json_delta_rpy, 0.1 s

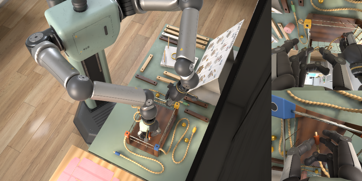R 566 10 73, 4 -2 -100, -64 -77 -1, 11, tips 0 -15 144, 23 24 147, 0 14 148, -23 -21 97. L 522 161 206, -29 -18 -94, 51 -86 0, 14, tips 0 16 145, 23 -57 147, 0 -16 147, -23 22 98. Base. Camera 1058 -305 1442, -46 25 -85, 55 83 -6

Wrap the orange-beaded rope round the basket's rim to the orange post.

{"right": {"position": {"x": 0.4, "y": 0.1, "z": 0.6}, "grip": 0.00}}
